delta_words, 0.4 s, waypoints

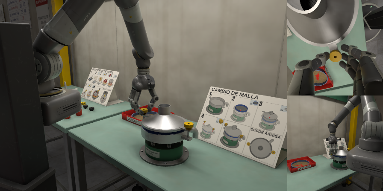R -3 348 1075, 0 100 0, -93 0 -37, 33, tips 0 -28 175, 30 25 177, 0 28 178, -30 26 177. Base. Camera 542, 0 25 97, 100 2 0

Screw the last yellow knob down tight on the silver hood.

R left 1 down 1 cw 29 close 16t500517494i500491498m500487497r500491498 B500500500
